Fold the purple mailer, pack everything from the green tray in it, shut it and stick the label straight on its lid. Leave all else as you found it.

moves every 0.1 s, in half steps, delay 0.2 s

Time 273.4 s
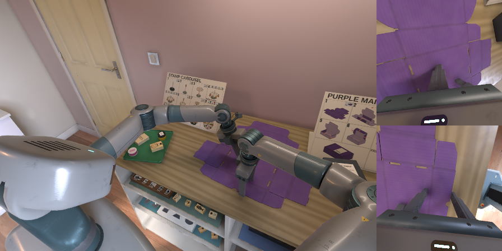C539 R543689374502600502442503419077e590613303 L547688408535591477571459444000e439626426

R511476514
R510470515505502497500
R512464519
R512460523
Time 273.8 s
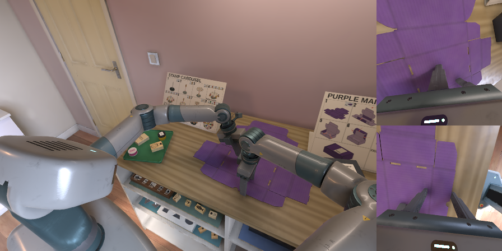C539 R544688375502600502443503418077e590611303 L547688408534591477572459444000e439625426

R513460520
R515460519
R517462523 L492536491
R521464529 L494536494
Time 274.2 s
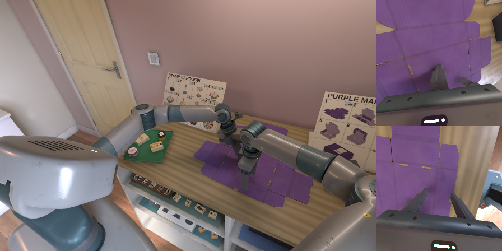C539 R545683377503600504443505418076e589608304 L547688408534591476572458444000e439625426

R524468534 L495536496
R528472539501500502500 L496536498
R529478538508500505500 L497536499
R527486535513500509492
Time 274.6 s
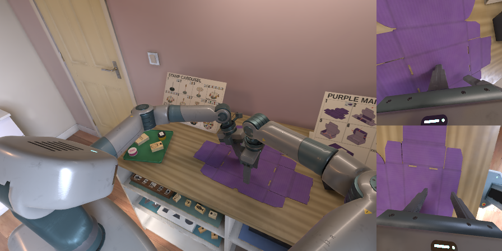C539 R548676381503600504442505418076e588605305 L547688407534591476571458444000e439626426

R528496532520502513500
R527510535525502517490
R526526533530502521500
R523540528530502521488
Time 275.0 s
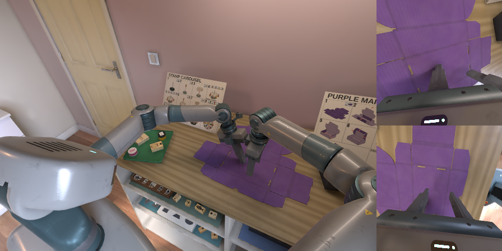C539 R552674387499600509442507419068e589605304 L547688407533591475572458444000e440626426

R517548520527502521500
R510550512522502517494
R507544507515500512500
R504534507509500506500
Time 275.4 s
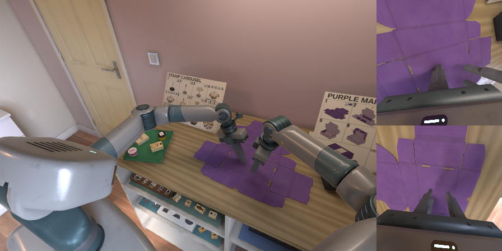C539 R555677391490597523440512421046e593613296 L547688407533591475572458444000e440626426

hold
R502512503
hold
hold
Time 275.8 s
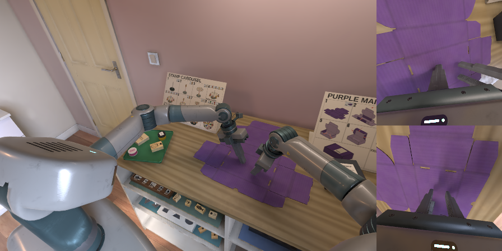C539 R557684393484594530439515422040e595619292 L547688407533591475572458444000e440626426

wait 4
R499502503
hold
hold
hold
R477496475490498492500 L507504496501498502500
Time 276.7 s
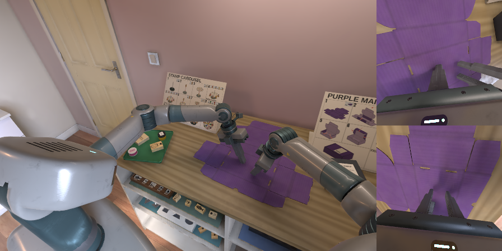C539 R557685393484594531439515422040e595619292 L547688407533591475572458444000e440626426

R455492448479496485513 L516476492500496500500
R437488427469494477500e484448539 L542472488498490497500e531484490
R431486414467494474520 L559478484495486492500
R431492414467494474500 L550498485495486492500
